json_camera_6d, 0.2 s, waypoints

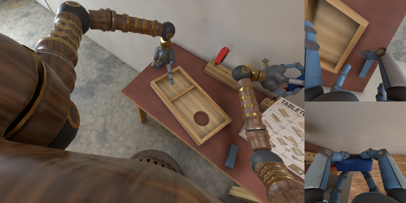R 720 -98 708, 99 15 -5, -10 30 -95, 57, tips 0 -38 177, 37 0 177, -1 39 177, -38 1 177. L 75 -230 986, 0 45 90, -94 31 -16, 50, tips 0 35 179, 143 0 160, 0 -35 179, -142 0 161. Base. Camera 877, 0 -44 -90
{"right": {"position": [0.720, -0.098, 0.708], "rotation": [0.122, -0.942, -0.313, -0.097, 0.303, -0.948], "gripper": 0.057, "thumb": [0.000, -0.038, 0.177], "index": [0.037, 0.000, 0.177], "middle": [-0.001, 0.039, 0.177], "ring": [-0.038, 0.001, 0.177]}, "left": {"position": [0.075, -0.230, 0.986], "rotation": [0.348, 0.839, -0.417, -0.937, 0.312, -0.155], "gripper": 0.050, "thumb": [0.000, 0.035, 0.179], "index": [0.143, 0.000, 0.160], "middle": [0.000, -0.035, 0.179], "ring": [-0.142, 0.000, 0.161]}, "base": [0.000, 0.000, 0.000]}

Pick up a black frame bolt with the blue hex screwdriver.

{"right": {"position": [0.720, -0.098, 0.708], "rotation": [0.120, -0.942, -0.313, -0.100, 0.302, -0.948], "gripper": 0.041, "thumb": [-0.002, -0.013, 0.165], "index": [0.005, 0.019, 0.159], "middle": [0.017, 0.003, 0.155], "ring": [-0.003, -0.016, 0.156]}, "left": {"position": [0.077, -0.240, 0.992], "rotation": [0.491, 0.780, -0.389, -0.871, 0.439, -0.219], "gripper": 0.050, "thumb": [0.000, 0.034, 0.179], "index": [0.147, 0.000, 0.156], "middle": [0.000, -0.035, 0.178], "ring": [-0.146, 0.000, 0.157]}, "base": [0.000, 0.000, 0.000]}
